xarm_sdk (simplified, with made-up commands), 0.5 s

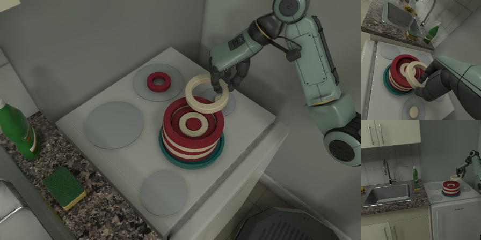R 550 -23 1042, -3 -4 -100, 73 68 -5, 3, tips 20 41 149, 22 72 151, 8 54 76, -14 51 68. Base. Camera 358 485 1614, 32 -49 -81, -81 -59 3
arm.set_servo_cartesian([549.9, -23.3, 1042.4, -177.4, 0.6, 133.0])
arm.set_gripper_position(20)
arm.move_thumb(19.8, 41.2, 148.5)
arm.move_index(21.7, 71.9, 150.6)
arm.move_middle(8.4, 54.0, 75.9)
arm.move_ring(-13.5, 51.4, 67.6)
base.move(0.0, 0.0, 0.0)

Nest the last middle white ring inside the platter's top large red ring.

arm.set_servo_cartesian([542.0, 36.4, 1021.3, -176.8, 0.6, 128.7])
arm.set_gripper_position(0)
arm.move_thumb(21.1, 49.1, 146.5)
arm.move_index(22.3, 62.9, 148.0)
arm.move_middle(8.3, 53.2, 76.4)
arm.move_ring(-13.5, 51.4, 67.5)
